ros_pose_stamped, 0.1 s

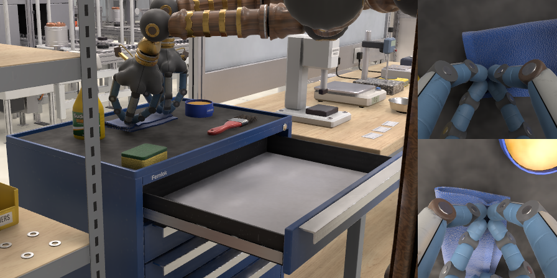R 782 -189 994, 0 0 -100, -78 62 0, 9, tips 0 -15 178, 13 0 177, 0 14 177, -14 0 177. L 778 -35 995, 42 -6 -90, 56 -77 31, 7, tips 0 14 177, 13 0 177, 0 -12 177, -13 0 177. Camera -304 1051 1356, 57 -77 -27, -80 -60 1
right_pose: {position: {x: 0.7819, y: -0.1887, z: 0.9942}, orientation: {x: -0.435, y: 0.901, z: -0.002, w: 0.001}}
right_gripper: {position: 0.0093}
right_thumb: {thumb_x: 0.0000, thumb_y: -0.0148, thumb_z: 0.1777}
right_index: {index_x: 0.0132, index_y: -0.0002, index_z: 0.1773}
right_middle: {middle_x: -0.0002, middle_y: 0.0141, middle_z: 0.1774}
right_ring: {ring_x: -0.0141, ring_y: -0.0003, ring_z: 0.1772}
left_pose: {position: {x: 0.7783, y: -0.0350, z: 0.9952}, orientation: {x: 0.920, y: 0.325, z: 0.194, w: 0.099}}
left_gripper: {position: 0.0068}
left_thumb: {thumb_x: 0.0000, thumb_y: 0.0141, thumb_z: 0.1773}
left_index: {index_x: 0.0133, index_y: 0.0004, index_z: 0.1767}
left_middle: {middle_x: 0.0000, middle_y: -0.0123, middle_z: 0.1767}
left_ring: {ring_x: -0.0130, ring_y: 0.0004, ring_z: 0.1770}

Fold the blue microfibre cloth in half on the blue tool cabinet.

right_pose: {position: {x: 0.7815, y: -0.1884, z: 0.9871}, orientation: {x: -0.435, y: 0.901, z: -0.002, w: 0.002}}
right_gripper: {position: 0.0016}
right_thumb: {thumb_x: 0.0000, thumb_y: -0.0098, thumb_z: 0.1747}
right_index: {index_x: 0.0052, index_y: -0.0003, index_z: 0.1733}
right_middle: {middle_x: -0.0002, middle_y: 0.0071, middle_z: 0.1734}
right_ring: {ring_x: -0.0071, ring_y: -0.0003, ring_z: 0.1732}
left_pose: {position: {x: 0.7779, y: -0.0347, z: 0.9863}, orientation: {x: 0.920, y: 0.324, z: 0.194, w: 0.099}}
left_gripper: {position: 0.0041}
left_thumb: {thumb_x: 0.0000, thumb_y: 0.0121, thumb_z: 0.1763}
left_index: {index_x: 0.0113, index_y: 0.0004, index_z: 0.1757}
left_middle: {middle_x: 0.0000, middle_y: -0.0103, middle_z: 0.1757}
left_ring: {ring_x: -0.0110, ring_y: 0.0004, ring_z: 0.1760}
